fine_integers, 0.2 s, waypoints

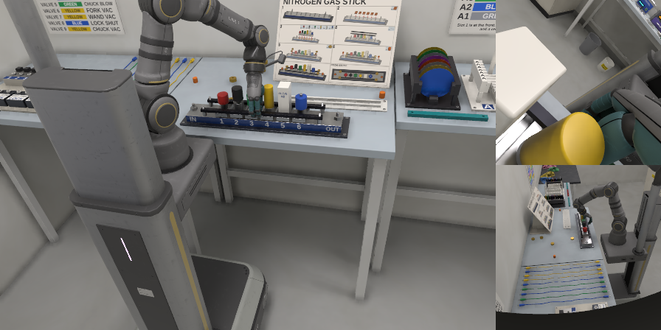R 277 -218 912, 14 -3 -99, -99 1 -14, 18, tips 12 23 105, 18 55 105, 3 54 105. Base. Camera -702 -520 1509, 74 27 -62, 27 -96 -9
27726,-21848,91170,-21444,21781,-1748,1830,1206,2339,10492,1758,5468,10536,297,5389,10508,0,0,0

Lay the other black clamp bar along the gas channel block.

27340,-21861,92198,-21446,21783,-1738,1901,1186,2259,10502,1753,5432,10571,297,5444,10458,-10,-8,0
